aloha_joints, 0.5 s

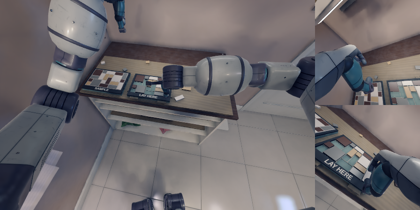R joints 95 48 -92 122 32 -85 93, 648 -133 59, -1 -1 -100, 97 -22 0, 16, tips 24 32 134, 25 84 135, 9 54 93. L joints 85 13 -32 95 23 -107 34, 838 49 335, 0 0 -100, -100 0 0, 33, tips 23 -22 138, 24 -95 140, 9 -54 93. Torso joints 451. Base. Camera 201 -10 614, 54 -9 -84, -16 -99 0
[1.486, 0.220, -0.552, 1.663, 0.399, -1.871, 0.590, 0.27, 0.023, -0.022, 0.138, 0.024, -0.095, 0.140, 0.009, -0.054, 0.093, 1.656, 0.834, -1.599, 2.136, 0.551, -1.477, 1.620, 0.13, 0.024, 0.032, 0.134, 0.025, 0.084, 0.135, 0.009, 0.054, 0.093, 0.451, 0.000, 0.000, 0.000]

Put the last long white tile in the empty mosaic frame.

[1.486, 0.220, -0.552, 1.660, 0.399, -1.869, 0.589, 0.28, 0.023, -0.022, 0.138, 0.024, -0.094, 0.140, 0.009, -0.054, 0.093, 1.669, 1.106, -1.673, 2.173, 0.591, -0.987, 1.156, 0.13, 0.024, 0.032, 0.134, 0.025, 0.084, 0.135, 0.009, 0.054, 0.093, 0.451, 0.000, 0.000, 0.000]
